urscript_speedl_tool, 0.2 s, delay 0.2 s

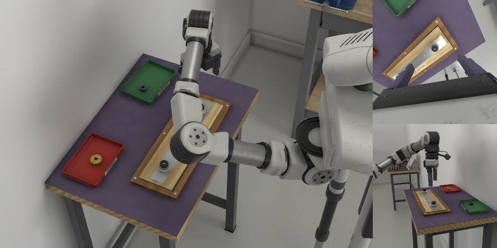R 6 1332 1336, -1 100 0, 80 0 60, 110. Base. Camera 1496, -2 75 66, 100 3 0

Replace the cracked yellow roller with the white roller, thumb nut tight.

halt
